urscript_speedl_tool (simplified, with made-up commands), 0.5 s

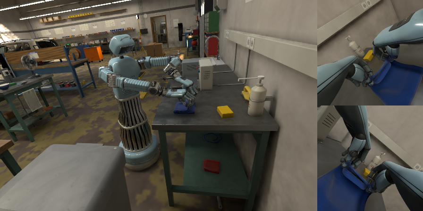R 137 471 937, 30 95 -4, 94 -30 -16, 3, tips 14 77 126, 24 95 127, 7 97 127, -11 90 123, -27 93 107. L 158 465 1036, -4 100 2, -81 -4 58, 0, tips 14 -83 125, 23 -98 127, 5 -100 128, -11 -90 123, -28 -93 106. Camera 1417, -5 44 90, 99 12 0

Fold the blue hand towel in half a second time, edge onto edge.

right: speedl(in_tool([0.002, 0.023, 0.072, -0.07, -0.03, 0.11]), a=5)
right: rq_move(255)
right: set_thumb([0.000, 0.000, 0.000])
right: set_index([0.000, 0.000, 0.000])
right: set_middle([0.000, 0.000, 0.000])
right: set_ring([0.000, 0.000, 0.000])
right: set_little([0.000, 0.000, 0.000])
left: speedl(in_tool([-0.022, -0.043, 0.060, -0.02, -0.01, 0.00]), a=5)
left: rq_move(255)
left: set_thumb([0.000, 0.000, 0.000])
left: set_index([0.000, 0.000, 0.000])
left: set_middle([0.000, 0.000, 0.000])
left: set_ring([0.000, 0.000, 0.000])
left: set_little([0.000, 0.000, 0.000])
